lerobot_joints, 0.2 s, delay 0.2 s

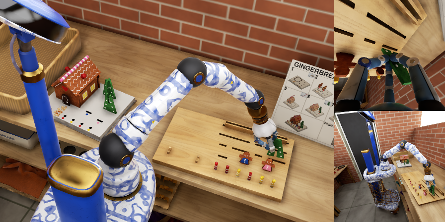R joints 29 52 -15 84 -14 30 61, 488 -445 893, 3 -42 -91, 4 -91 42, 4, tips 0 -9 145, 9 4 146, -10 5 146. Torso joints 576. Base. Camera -697 -444 2216, 65 24 -72, 38 -92 3
{"j1.pos": 28.8, "j2.pos": 51.8, "j3.pos": -15.5, "j4.pos": 83.6, "j5.pos": -13.6, "j6.pos": 29.8, "j7.pos": 61.4, "grip.pos": 3, "thumb_x.pos": 0.0, "thumb_y.pos": -9.3, "thumb_z.pos": 145.1, "index_x.pos": 9.2, "index_y.pos": 4.3, "index_z.pos": 145.6, "middle_x.pos": -10.0, "middle_y.pos": 4.8, "middle_z.pos": 145.6, "t1.pos": 576.3, "forward.pos": 0.0, "left.pos": 0.0, "turn_left.pos": 0.0}

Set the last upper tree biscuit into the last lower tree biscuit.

{"j1.pos": 19.6, "j2.pos": 40.0, "j3.pos": -17.1, "j4.pos": 100.8, "j5.pos": -16.4, "j6.pos": 24.7, "j7.pos": 61.9, "grip.pos": 0, "thumb_x.pos": 0.0, "thumb_y.pos": -2.8, "thumb_z.pos": 141.8, "index_x.pos": -2.1, "index_y.pos": -1.2, "index_z.pos": 139.1, "middle_x.pos": 1.5, "middle_y.pos": -0.6, "middle_z.pos": 138.9, "t1.pos": 576.3, "forward.pos": 0.0, "left.pos": -0.1, "turn_left.pos": 0.0}
